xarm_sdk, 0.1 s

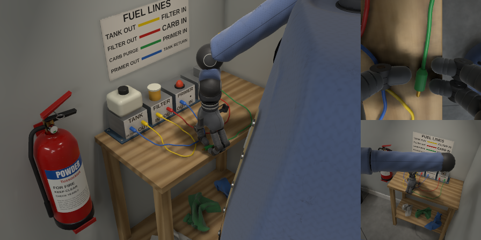R 428 -643 2, -1 0 -100, -85 53 0, 23, tips 0 -24 158, 15 22 160, -15 22 160. Base. Camera 64 424 919, 34 -75 -57, -92 -39 -4
arm.set_servo_cartesian([428.5, -642.7, 1.9, 179.8, -0.3, -121.9])
arm.set_gripper_position(130)
arm.move_thumb(0.0, -23.7, 158.4)
arm.move_index(15.2, 22.1, 159.9)
arm.move_middle(-15.2, 22.0, 159.7)
base.move(0.0, 0.0, 0.0)

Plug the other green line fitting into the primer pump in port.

arm.set_servo_cartesian([427.7, -642.3, 0.3, 179.8, -0.3, -122.1])
arm.set_gripper_position(126)
arm.move_thumb(0.0, -21.8, 158.6)
arm.move_index(15.2, 20.2, 160.1)
arm.move_middle(-15.2, 20.2, 159.9)
